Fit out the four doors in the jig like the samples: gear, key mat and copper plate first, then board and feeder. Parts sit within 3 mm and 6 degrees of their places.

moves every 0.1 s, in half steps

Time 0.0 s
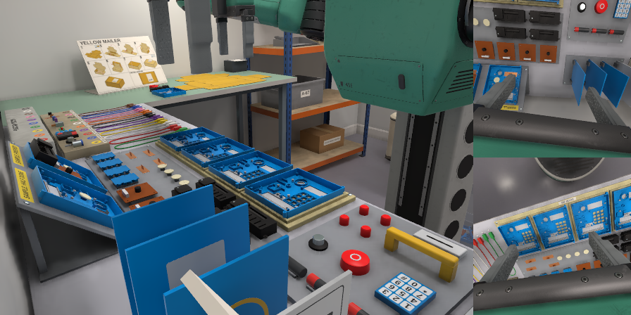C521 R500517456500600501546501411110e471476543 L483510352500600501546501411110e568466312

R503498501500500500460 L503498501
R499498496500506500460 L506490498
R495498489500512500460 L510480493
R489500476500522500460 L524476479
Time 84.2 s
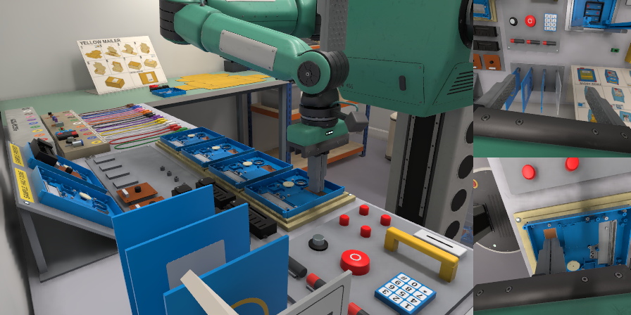C521 R534574395500600501417500443000e472493458 L526505312500600501546501411110e615474295

hold
R499500503498500501513
hold
R501498502
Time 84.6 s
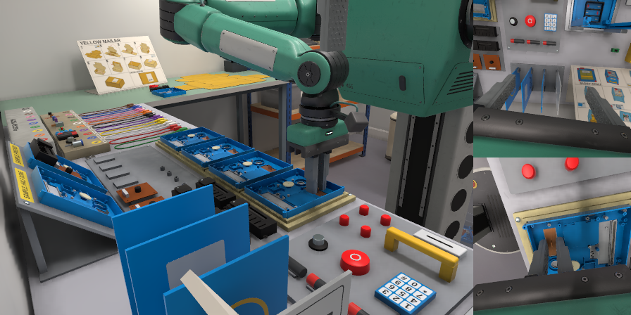C521 R534574395499600501417500443013e472493458 L526505312500600501546501411110e615474295

hold
R501490502
R499478503
R488468504
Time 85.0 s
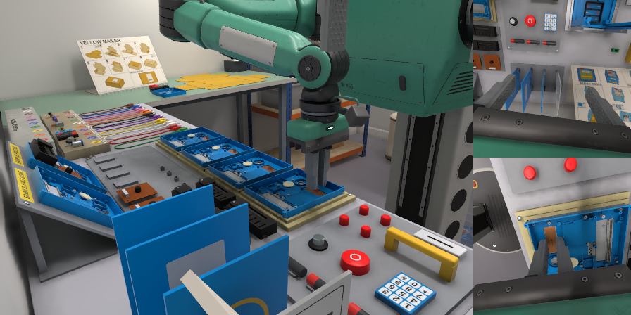C521 R534571395499600501418500443013e471492458 L526505312500600501546501411110e615474295

R467462506
R440468508500500500506
R413482511
R397492513
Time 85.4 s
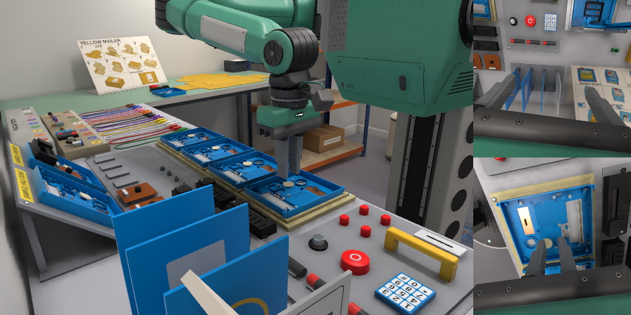C521 R519565397499600501418500443019e468489468 L526505312500600501546501411110e615474295

R397498513
R397500513
R396498511e489498547
R396498511
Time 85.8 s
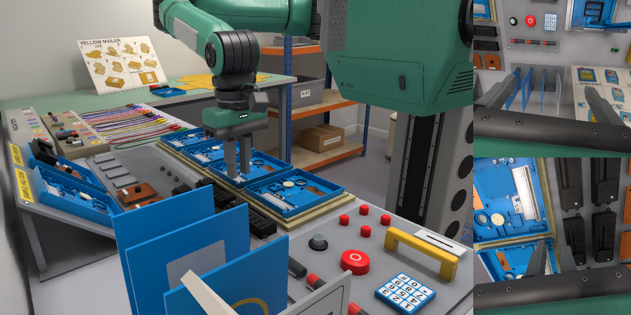C521 R496565398500600501418500443019e464489481 L526504312500600501546501411110e615474295

R396498511
R397500513
R397498513
R396498511
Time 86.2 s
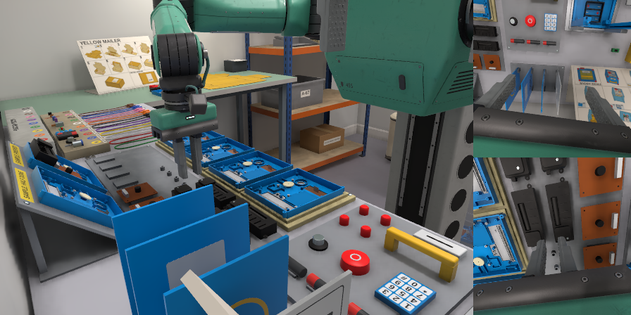C521 R473565401500600501418500443019e462490490 L526505312500600501546501411110e615473295

R396498511
R406500511
R418502511
R438508509e500504493
